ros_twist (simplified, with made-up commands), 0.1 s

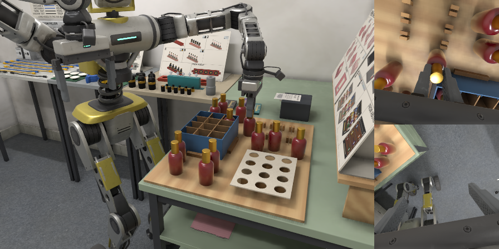R 318 -249 270, 0 0 -100, 0 -100 0, 110. L 446 250 97, 0 0 -100, 38 -93 0, 21. Base. Camera 960 -537 478, -66 62 -42, 69 72 -3

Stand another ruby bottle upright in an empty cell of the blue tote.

right_twist: {linear: {x: 0.000, y: 0.000, z: 0.000}, angular: {x: 0.00, y: 0.00, z: 0.00}}
right_gripper: {position: 0.110}
left_twist: {linear: {x: 0.005, y: 0.002, z: -0.010}, angular: {x: 0.00, y: 0.00, z: 0.00}}
left_gripper: {position: 0.000}
cmd_vel: {linear: {x: 0.000, y: 0.000}, angular: {z: 0.00}}
